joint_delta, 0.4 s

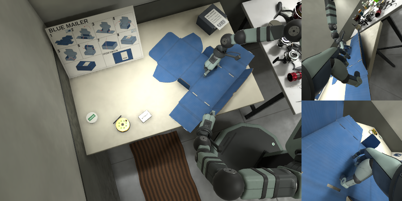R joints 91 20 40 61 5 -39 -93, 552 -112 9, -13 1 -99, 23 97 -1, 43, tips 14 1 99, 12 77 99, 5 37 62, -8 34 55. L joints 122 38 5 115 -28 -14 -98, 416 151 97, 7 -25 -96, -26 93 -26, 31, tips 13 -10 91, 13 -69 91, 5 -37 62, -8 -33 56. Torso joints 758. Base. Camera 478 509 1291, 18 -22 -96, -80 -60 -1

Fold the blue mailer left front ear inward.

R476487495472499490495485t491503500i501498502m500499500r500500500 L489551458426470331421499t500500500i500499500m500500500r501500500 T499 B500500500
